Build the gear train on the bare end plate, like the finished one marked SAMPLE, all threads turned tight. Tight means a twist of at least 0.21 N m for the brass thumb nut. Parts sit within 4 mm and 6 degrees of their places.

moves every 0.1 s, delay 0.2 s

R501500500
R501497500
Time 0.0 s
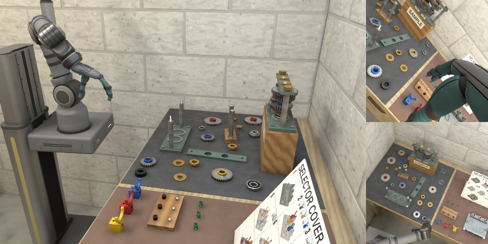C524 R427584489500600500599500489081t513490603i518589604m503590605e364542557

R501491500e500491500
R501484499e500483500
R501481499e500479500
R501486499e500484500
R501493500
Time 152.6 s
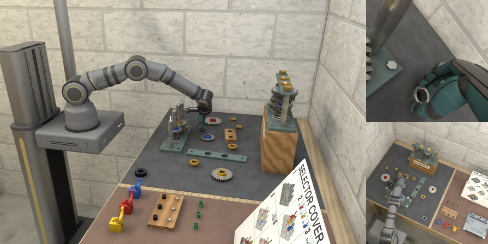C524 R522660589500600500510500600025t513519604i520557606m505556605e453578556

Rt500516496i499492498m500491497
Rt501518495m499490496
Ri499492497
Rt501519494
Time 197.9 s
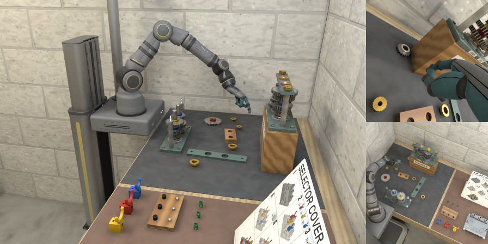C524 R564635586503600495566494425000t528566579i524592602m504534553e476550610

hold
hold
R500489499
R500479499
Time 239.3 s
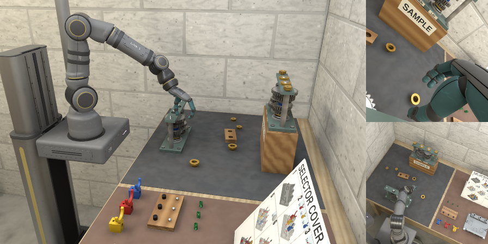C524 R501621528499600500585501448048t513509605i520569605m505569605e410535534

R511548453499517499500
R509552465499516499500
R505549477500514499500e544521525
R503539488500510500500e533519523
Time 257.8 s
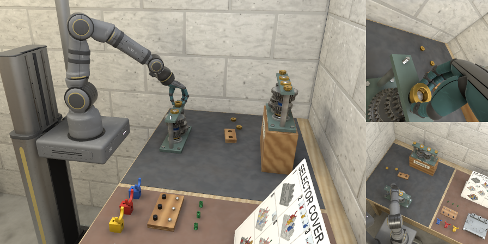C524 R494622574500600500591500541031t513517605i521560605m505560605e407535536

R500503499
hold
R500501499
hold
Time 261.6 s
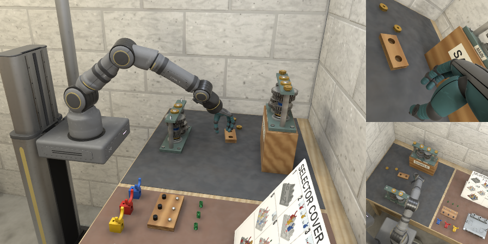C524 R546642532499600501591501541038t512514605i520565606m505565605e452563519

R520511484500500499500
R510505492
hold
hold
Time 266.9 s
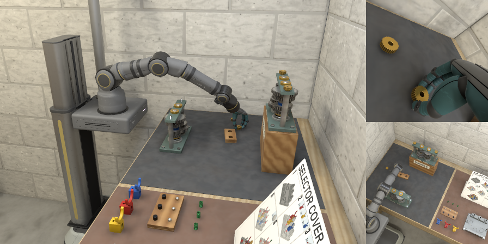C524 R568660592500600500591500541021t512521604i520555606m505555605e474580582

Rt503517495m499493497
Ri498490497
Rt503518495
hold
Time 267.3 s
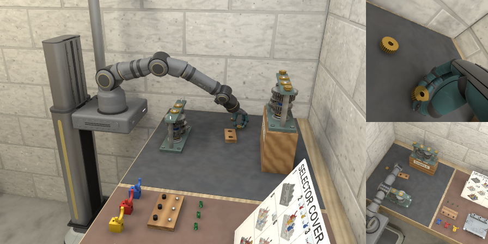C524 R568660592500600500591500541021t512521604i520555606m505554605e474580582

Rt503518495
R499496500500499500500t503519495i499489497
R497489500500496500500t503519494m500493497
R493483500500491500500m500492497
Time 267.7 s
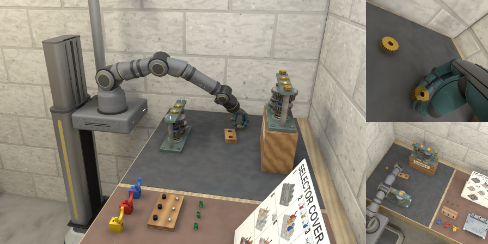C524 R568660592500600500591500541021t512521604i520555606m505554605e474580582

R488479499500485500500t503520494i498488496
R483479498500480500500
R480480498500477500500
R478481499500475500500t504521493i497487496
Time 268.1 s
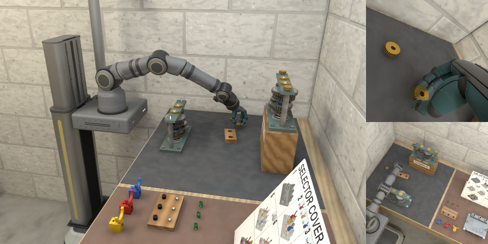C524 R565654592500600500584500554021t512522604i521555606m505554605e472577579

R477482499500475500500
R476481499500475500500
R476482498500476500500
R476483499500476500500
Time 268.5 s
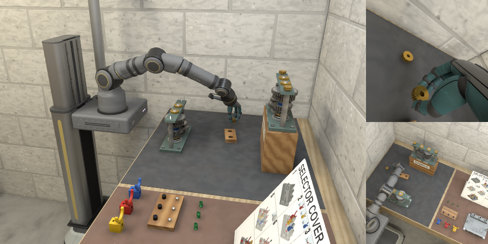C524 R558649592500600500569500573021t513522604i520555606m505554605e469574575

R476483499500475500500
R476483499500475500500
R476483498500475501500
R476483498500476501500
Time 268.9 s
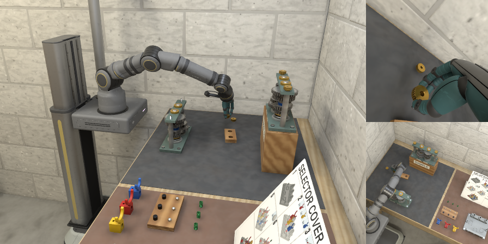C524 R549643592501600500542500591021t513522604i520556606m505554605e466572572

R476483499501476501500
R475484499500476500500t502520494
R475484499500475500500
R475484499500475500500
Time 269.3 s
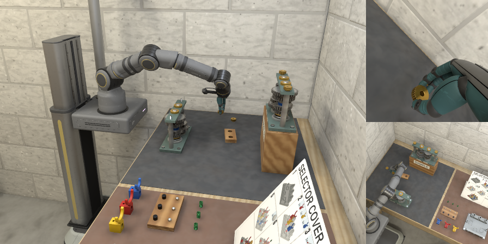C524 R541637592501600500516500599021t513522604i520556606m505554605e465570571

R475484498500475501500
R475484499500475501500
R475484499500475501500
R475484499500476500500
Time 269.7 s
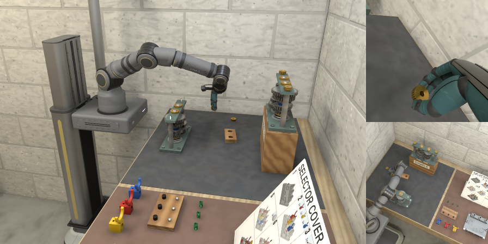C524 R534633592501600500491500600021t513522604i520555606m505554605e463568570

R475484499500476500500
R475485499500476500500
R475485499500475501500
R475485499500475501500
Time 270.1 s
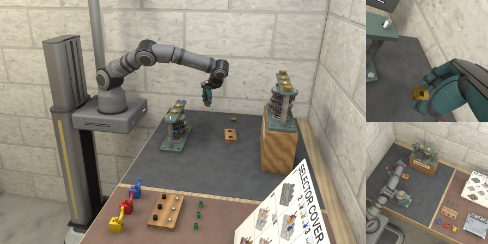C524 R526628591501600500463500593021t513522604i520555606m505554605e461565571

R475485499500475501500
R475485498500476500500
R475485498500476500500t501521493
R474486499500476500500
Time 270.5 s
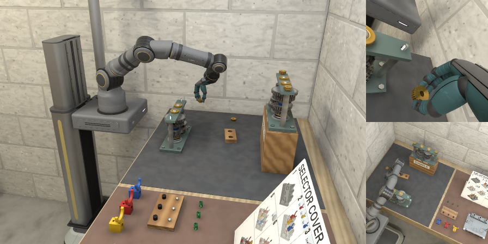C524 R518623591500600500438500579021t513522604i520555606m505554605e459561572

R474487499500475501500
R473488499500475501500
R473489498500475501500
R473491499500476500500
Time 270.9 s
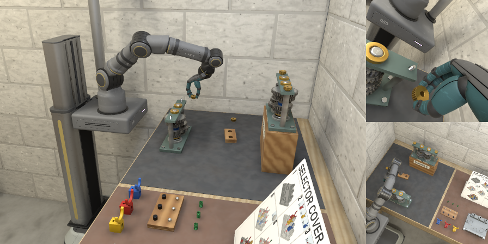C524 R509619591500600500419500559021t511522604i520555606m505554605e455556573

R473495499500476500500
R477500499499478500500
R483505499500482500500
R490507499500488500500
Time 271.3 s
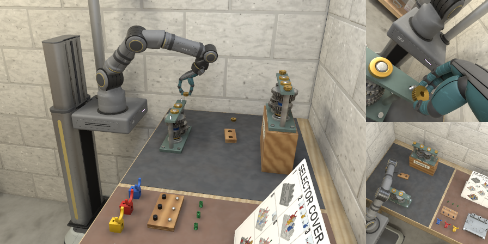C524 R500616591501600501406500534021t511522604i520555606m505554605e450551575

Rt504521494
R499502499500497501500
hold
hold
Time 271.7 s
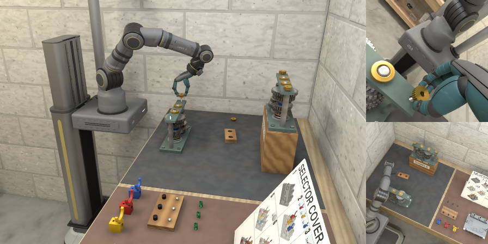C524 R497618590501600500402501521021t511522604i520555606m505554605e449550575

R500500500
hold
hold
hold
R500500499
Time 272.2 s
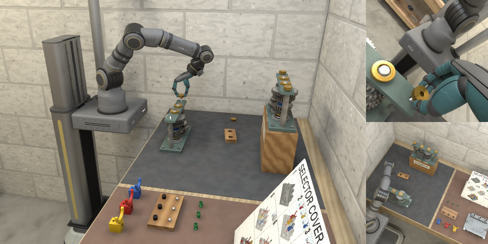C524 R497618590500600500402500520021t512522605i520555606m505554605e449550575

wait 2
R500501500499500500500
R501503502498500499500
R501505503497500499500
R500506502
R500507501
R500507500
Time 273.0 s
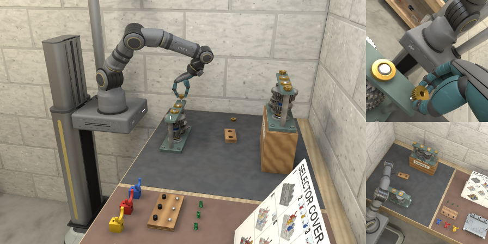C524 R497620591501600498402501520021t512522605i520555606m505554605e450550576

R500507500
R500506500
hold
R500499499
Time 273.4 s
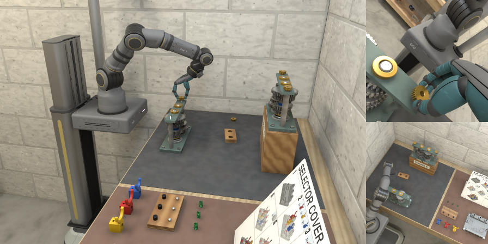C524 R497622591501600497402501520021t512522605i520555606m505554605e450551576

hold
hold
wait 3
R500500500500508500500m500493498
R500500500500517500500t503520494
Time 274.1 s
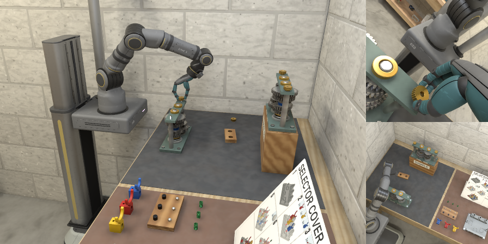C524 R497622591501600497402501520021t512522605i520555606m505554605e450551576

R500500499500531499500
R500500499500542499500t503518494i498488496m500494498
R500500499501554499500
R500500499501559498500t503514496i499491497m500496498
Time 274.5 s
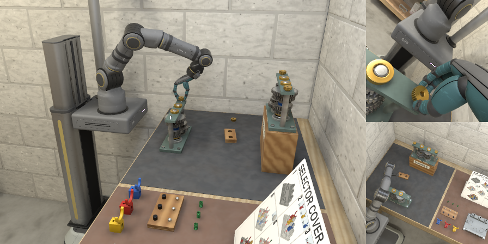C524 R497622591500600497415502553021t511521605i520555606m505554605e448550574

R500500499501549499500t501505499i500497499m500499499
R500500499500532499500t501500500i500501500m500501500
R500500499500516500500t501499500i500502500m500501500
Rt501499500i500503500m500502500
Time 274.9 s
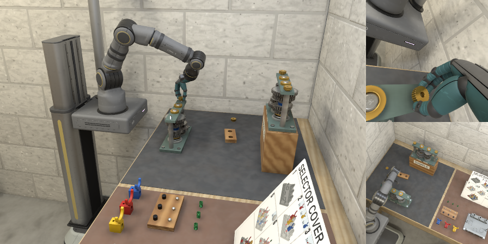C524 R497622591500600497451502587023t510520605i520555605m505555605e440545575

Rt501498500i500503500m500502500
Rt501495500i500506500m500506500
Rt502496500
Rt501498500
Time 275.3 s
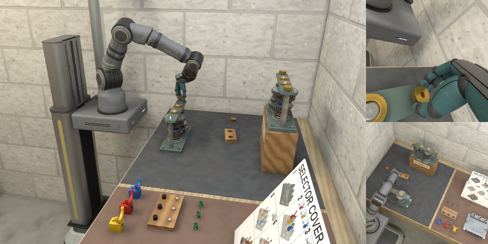C524 R497622591500600497456502590028t511518605i520559606m505558605e439545575

Rt501500500
hold
R496500503501500500500t500501500
R489501508502500500500
R484501513503500500500
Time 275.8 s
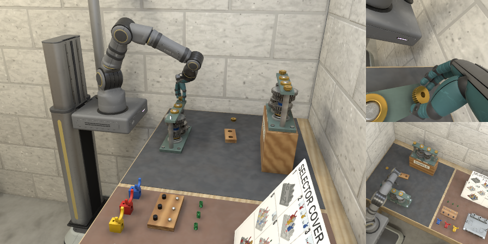C524 R496622592500600498455502590034t512516605i520563605m505562605e439545575

R483500517
R487499521t502507500
R495497527t502513499
R508497526t498518499
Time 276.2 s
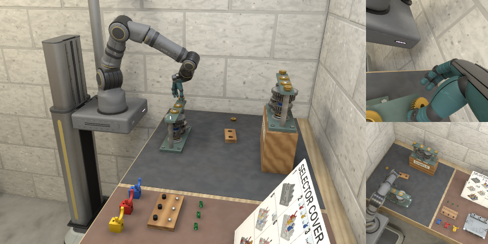C524 R492622596500600500456501590047t517503605i520563605m505562605e436542578

R522499517t493519498
R528501503t490513499
R521504487t494503499
R509503479t498496501
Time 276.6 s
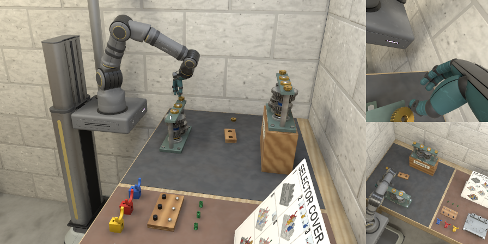C524 R496621601500600500456500590028t514522604i520563605m505562605e439544577

R497502478t499494501
R488500483t500494501
R482500489t502494501
R479500498t506496501
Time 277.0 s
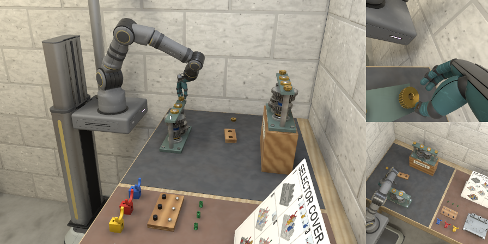C524 R497622595500600500455500589033t506517604i520563605m505562605e440545575

R479500507t510501501
R485498518t512507500
R494496526t511514500
R507497526t505520499
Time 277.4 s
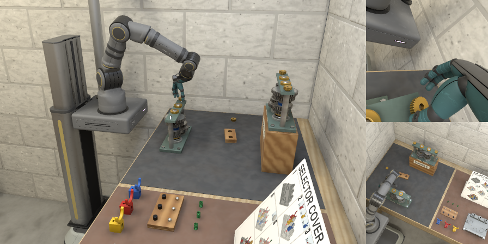C524 R492622596500600500456500590049t517501605i520563605m505562605e436542578

R521499517t499521499
R527501502t492515499
R521504486t492506499
R508503479t493497501
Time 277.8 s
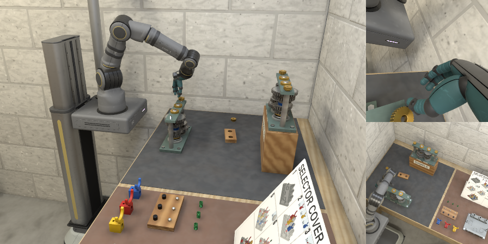C524 R497622601500600500456500590028t520522604i520563605m505562605e439544577

R496502478t494492501
R488501482t497489502
R482501488t501489501
R479500497t506491501
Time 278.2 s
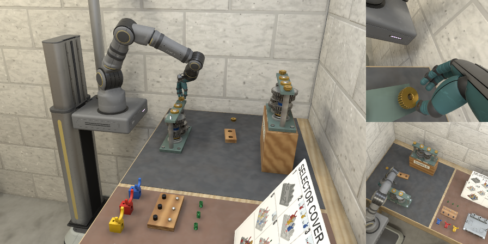C524 R497622595500600500455500589032t505518604i520563605m505562605e440545575

R479499507t510497501
R485498518t512504501
R494497526t511512501
R507497525t505518500
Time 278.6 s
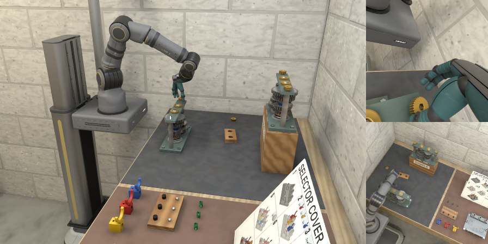C524 R492622596500600500456500590051t516499604i520563605m505562605e436542578

R520499517t499522500
R526501503t491519499
R523503488t488509499
R510504479t490503500
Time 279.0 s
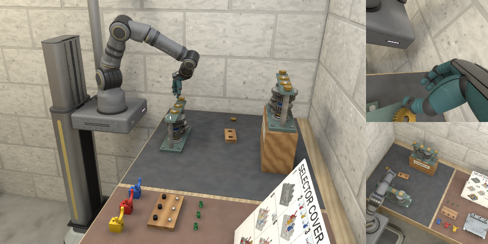C524 R496622601500600500456500590028t523522604i520563605m505562605e439544577

R497502477t492498500
R488501482t494493501
R482501488t498489502
R480501497t504487503
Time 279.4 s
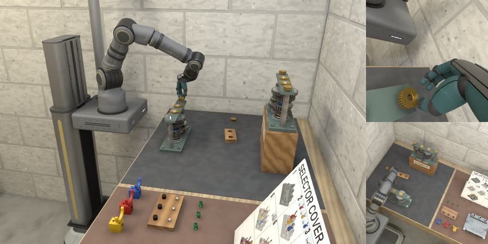C524 R497623595500600500455500589022t504528601i520563605m505562605e440545575

R479500505t508488503
R484499513t514491503
R491497520t520496503
R503497519t524502503
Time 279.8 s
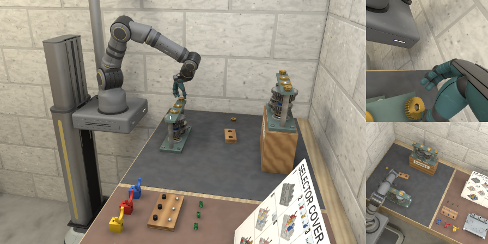C524 R494622597501600500455501589038t493512601i520563605m505562605e437542578

R515499511t525504503
R521502497t523503501
R518504485t517503500
R508504478
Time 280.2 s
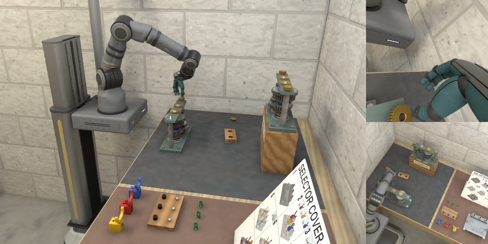C524 R496622602500600500455500589033t517517604i520563605m505562605e440544577

R497504475t506493500
R488503477t505486502
R481503483t507481503
R478503490t511476504
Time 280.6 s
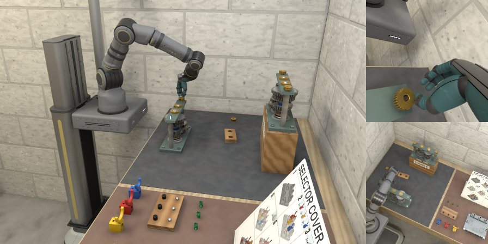C524 R498622597501600500455500589017t513533601i520563605m505562605e440545575

R478503497t516472504
R480503496t521471504
R483504490t523469503
R495505483t517469500
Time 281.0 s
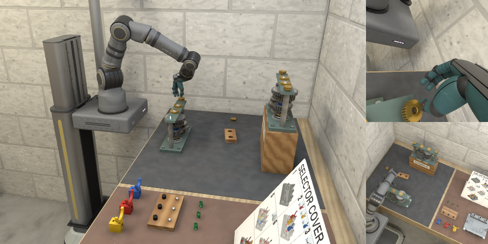C524 R492622597501600500454500589022t513528603i520563605m505562605e436542578

R509502481t499493500
R518499484t490509500
R520499491t487515501
R516498499t490512500
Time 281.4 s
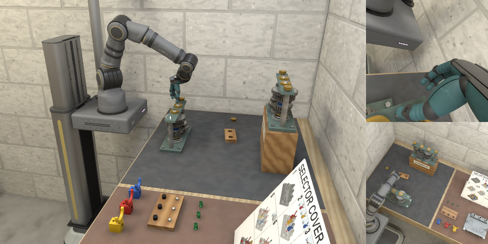C524 R494623590500600500455500590043t520507605i520563605m505562605e437543576

R511499502
hold
Rt499502500
hold
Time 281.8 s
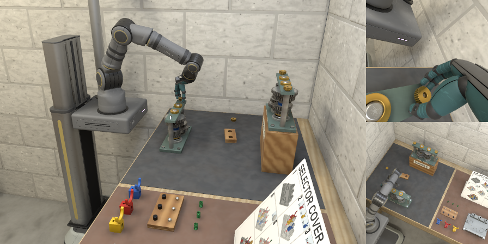C524 R497623591500600500455500590035t513515605i520563605m505562605e440545574

hold
R492499506
R485499512
R481498517
R483498519
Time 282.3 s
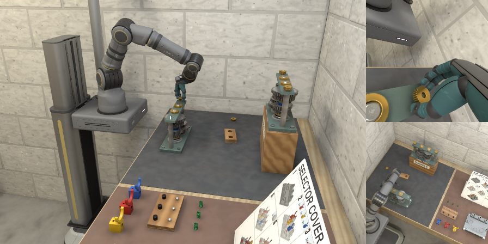C524 R495623592500600500456500590036t512514605i520563605m505562605e438544575

R491497525t501510499
R501496528t499515499
R516497522t494517498
R526500510t492514498
